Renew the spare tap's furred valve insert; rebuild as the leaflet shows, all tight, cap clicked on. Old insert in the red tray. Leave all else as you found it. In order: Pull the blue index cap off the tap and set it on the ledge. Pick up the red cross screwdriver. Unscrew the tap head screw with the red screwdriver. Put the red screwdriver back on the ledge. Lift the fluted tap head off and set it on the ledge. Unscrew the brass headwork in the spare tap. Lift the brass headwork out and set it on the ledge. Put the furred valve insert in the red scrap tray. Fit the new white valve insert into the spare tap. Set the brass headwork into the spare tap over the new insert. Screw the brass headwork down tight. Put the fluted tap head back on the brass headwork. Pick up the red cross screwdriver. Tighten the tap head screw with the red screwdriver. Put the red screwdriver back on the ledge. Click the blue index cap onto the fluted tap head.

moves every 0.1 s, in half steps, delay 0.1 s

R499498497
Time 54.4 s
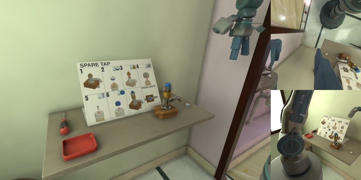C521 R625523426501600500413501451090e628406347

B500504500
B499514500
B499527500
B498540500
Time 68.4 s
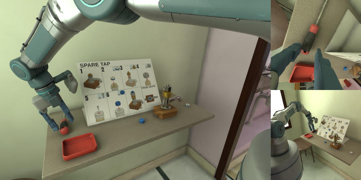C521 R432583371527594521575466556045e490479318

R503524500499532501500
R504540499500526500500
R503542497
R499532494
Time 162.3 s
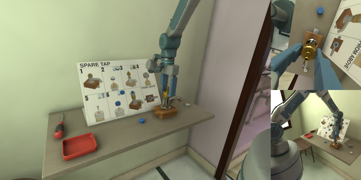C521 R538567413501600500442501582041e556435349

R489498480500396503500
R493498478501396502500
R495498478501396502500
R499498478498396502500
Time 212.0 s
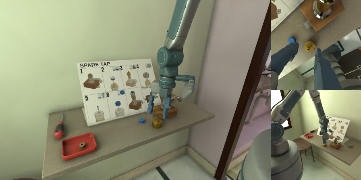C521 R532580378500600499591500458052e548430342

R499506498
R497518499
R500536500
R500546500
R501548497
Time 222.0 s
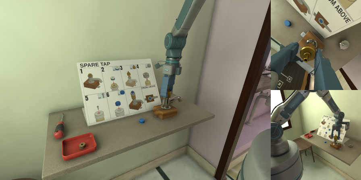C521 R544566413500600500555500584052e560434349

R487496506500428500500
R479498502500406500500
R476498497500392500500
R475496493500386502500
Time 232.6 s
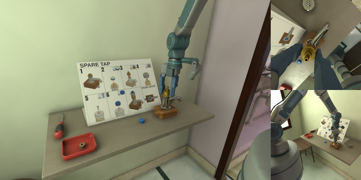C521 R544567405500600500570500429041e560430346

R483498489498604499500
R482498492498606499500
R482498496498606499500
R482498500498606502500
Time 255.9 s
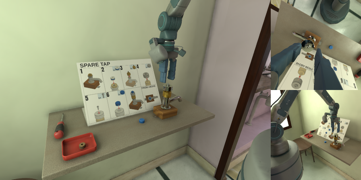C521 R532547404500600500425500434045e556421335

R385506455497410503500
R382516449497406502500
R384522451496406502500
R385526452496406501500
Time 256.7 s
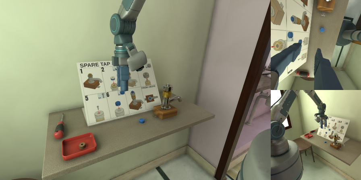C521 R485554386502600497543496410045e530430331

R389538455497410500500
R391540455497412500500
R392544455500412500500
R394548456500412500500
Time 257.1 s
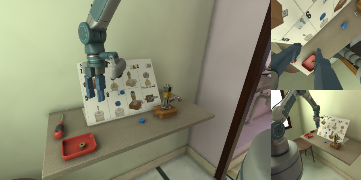C521 R462562376506600497589493455045e515441328

R397552458500414500500
R403556462500420500500
R414558465500428500500
R440554476502448502500
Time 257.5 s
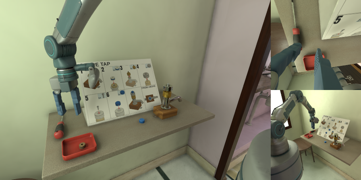C521 R439573368509600501598491515045e500458323

R467544487501470503500
R488524497501488503500
hold
hold
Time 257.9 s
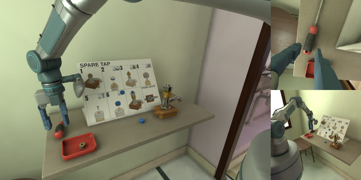C521 R430583364509600503591491541045e494469321

hold
hold
hold
R506496501
hold
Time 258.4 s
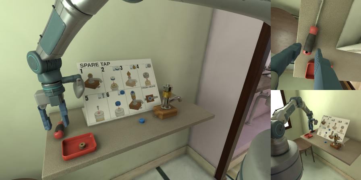C521 R430583364508600503591491541045e494469321

hold
hold
R503498499
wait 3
R499518497500502500500
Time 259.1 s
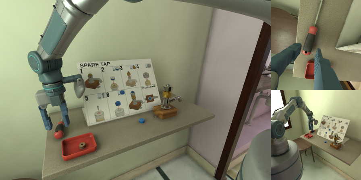C521 R430583365508600503591491540045e495468321

R496538494500504500500
R496546494
R497536496
R499524497
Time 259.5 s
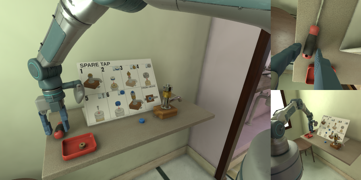C521 R429590364509600503592491539045e493474322

R497512496
R497502496
hold
hold
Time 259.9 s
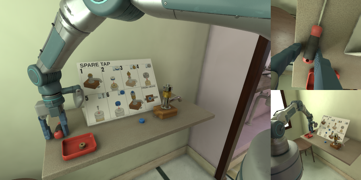C521 R428594364509600503592491539045e492477322

R502496501499500502460
R502496501499500502460
R504498500500500500460
R504498497500500500490
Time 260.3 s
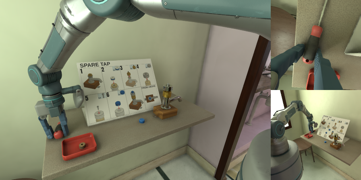C521 R428594364508600503592492539031e492477322

R504498497500500500490
R503498499500500500490
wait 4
R503488499
R503474499
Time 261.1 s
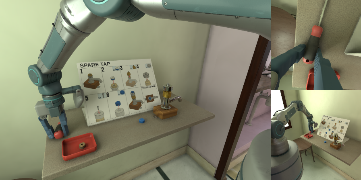C521 R428594364508600503592492539031e492478322

R503450499504502502500
R506430496507504503500
R510406493513504506500
R520394489519508507500
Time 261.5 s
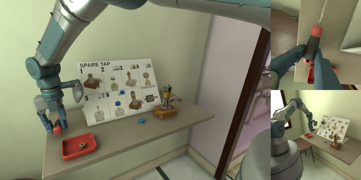C521 R428585364507600505592492538031e494470320

R534388487526512511500
R547392481530514517500
R561398481528516526500
R571404480522518533500
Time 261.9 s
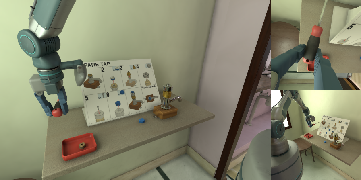C521 R434564361499598521595495529031e502443312

R576410480511520543500
R579416480501524549500
R579420483491530556500
R575422487483532560500
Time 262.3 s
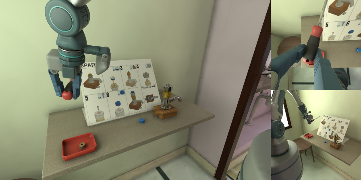C521 R449546356474591533596522516031e523418303

R573424496481534563500
R573428504479536563500
R573432510476534561500
R575430519473532561500
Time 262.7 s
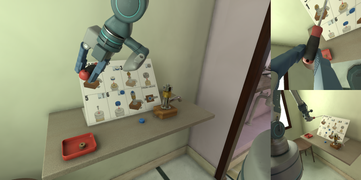C521 R465530355444576532577562488031e545405299

R580428527468530560500
R583428534462526561500
R586430540457522558500
R588432546455518556500
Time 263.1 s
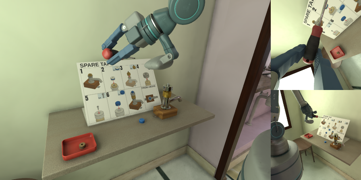C521 R481516360422554531540581458031e560401298

R591436551452514552500
R593444555451510549500
R594452561452504545500
R596460566451498541500
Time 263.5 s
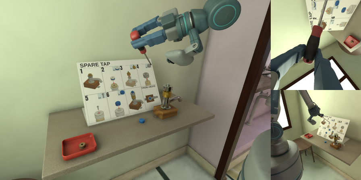C521 R499503369409532525504569428031e570402306

R595470568452488536500
R595478569454482533500
R592490572456472528500
R588500573458464520500
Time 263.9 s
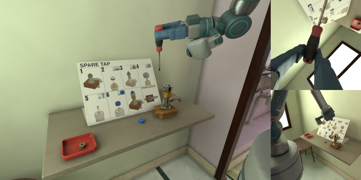C521 R519496383402514511496539408031e581410323

R577514573461454509500
R565524567465450500500
R540534550472456495500
R517534531481468494500
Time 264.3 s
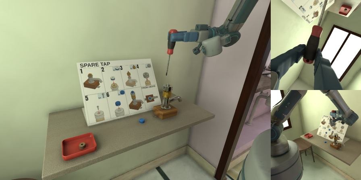C521 R536498398403505477523510403031e590429346

R502520512491482496500
hold
R499500497
hold
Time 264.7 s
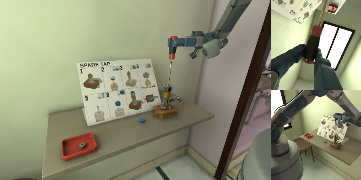C521 R539503402408505461539499408031e590439355

hold
R496498498
hold
hold
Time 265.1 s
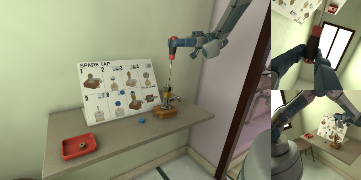C521 R539503402408505462538500408031e590440355

hold
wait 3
R496498494
hold
hold
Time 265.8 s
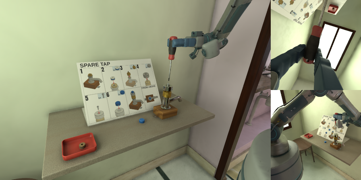C521 R538503402408505462538500408031e589439355

hold
R499502497
R499508497
R499510497
R499508497
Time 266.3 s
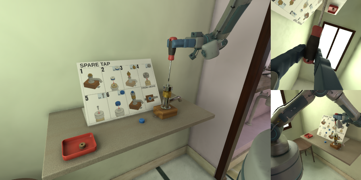C521 R538504402408505462538500408031e589440355

R499506497
R497506497
R498506495
R500506496500502500500
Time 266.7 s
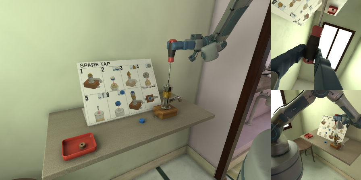C521 R538507402408505462538500408031e589441356

R499504497500508500500
R496502498500516500500
R494502500500532500500
R492502504498546499500
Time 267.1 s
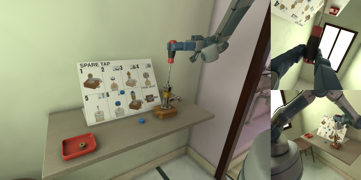C521 R538507402406505467533501406031e590440355

R491502508498560499500
R490502510498568498500
R491502509498572498500
R495502510498572498500
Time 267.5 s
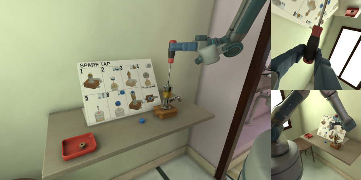C521 R536507404400504507493501400031e591428345

R498498513498570498500
R499500511497572499500
R499500512497572499500
R501500512497570499500
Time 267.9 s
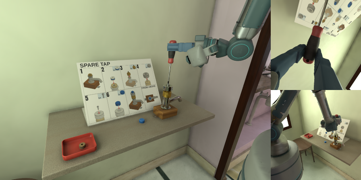C521 R535508407417504556444501417031e585418335

R503500513497568500500
R506500511497568500500
R506500509497570501500
R507500508499570502500
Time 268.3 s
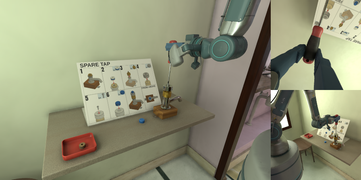C521 R535508410455505589411501455031e569414329

R508498507499570502500
R511498507500570502500
R511498505500572504500
R512498506500572502500
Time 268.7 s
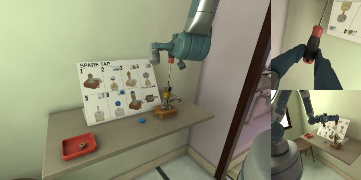C521 R537507412504505600400501504031e549415323

R513500504500572502500
R513500502501572502500
R513500501501572502500
R514500501502572503500
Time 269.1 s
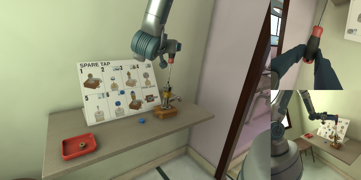C521 R540507414553505584415501553031e535422324

R516500498502572503500
R516500498503570503500
R515502496502564501500
R514502496502556501500
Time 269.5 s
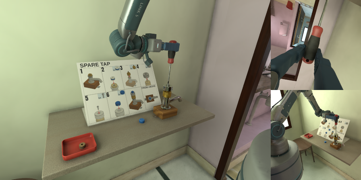C521 R542507414589506546454501589031e527435334

R511502494504542500500
R510502495504528499500
R507498497502514499500
R506490501
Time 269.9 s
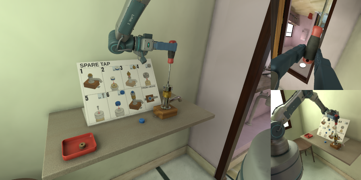C521 R544507413599506516484501599031e525447342

R504484501
R504476499
R502482498502492500500
R500490500502484500500
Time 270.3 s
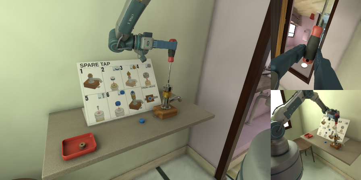C521 R544505413599505513486501599031e526446342

R498494502502466500500
R493496503500448500500
R489494501500432500500
R487496501500422500500
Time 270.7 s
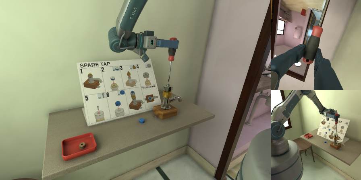C521 R543504414593505536464500593031e527437336

R486496501499416502500
R487498498499414502500
R489498494499416501500
R490498492500416500500
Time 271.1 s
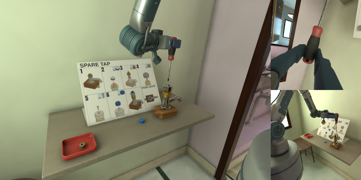C521 R540504414557505582418500557031e535421323

R492498493500420500500
R493498492500424500500
R494498491500428500500
R496498490500430500500
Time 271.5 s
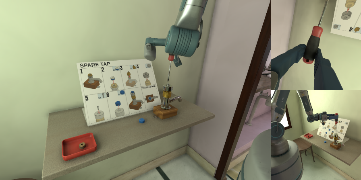C521 R537504412503506600400500503031e551412320

R497496490502430500500
R498496489502430498500
R499496489503430499500
R501494489502428501500
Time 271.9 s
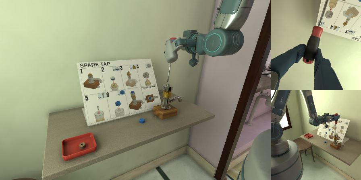C521 R535505409455506589411500455031e569411324

R503494488502426501500
R506494487503422500500
R506496486504418502500
R508498487503414501500
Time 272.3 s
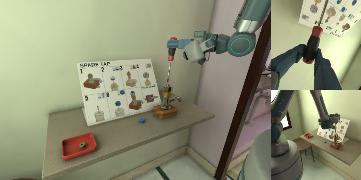C521 R535505406416506554446499416031e585415332

R510498489503412501500
R511496488504416501500
R511496491502424502500
R508496490502438502500
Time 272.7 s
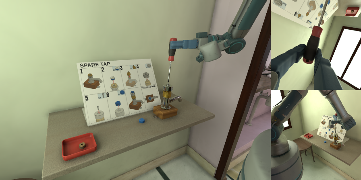C521 R537505403400506496504499400031e591429346

R505496493502456502500
R504496495501474502500
hold
hold
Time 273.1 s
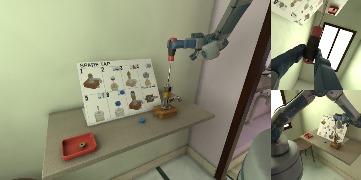C521 R539505402408506462538500407031e590440355

hold
hold
hold
hold
hold
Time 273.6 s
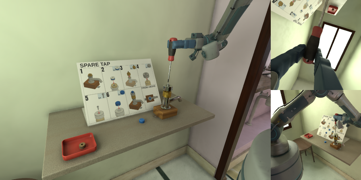C521 R539505402408505461539500408031e590441356

R498502495503498499500
R497506497506498496500
R497508497
R499508497
R500508496
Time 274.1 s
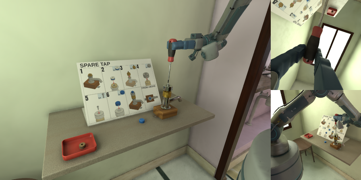C521 R539506402408508461540502408031e589441356

R499506497500502500500
R497504497500508500500
R496504498501516498500
R494504499500532500500
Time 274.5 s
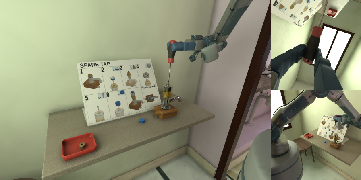C521 R539508402407508463537502407031e590441356

R492500503498548499500
R492500506501562498500
R492500508498568498500
R493500509498570498500
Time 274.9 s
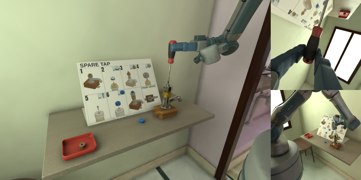C521 R537508403400507494506502400031e592431348

R494500510498570498500
R496500511498570498500
R497500511498570499500
R499500512497570497500
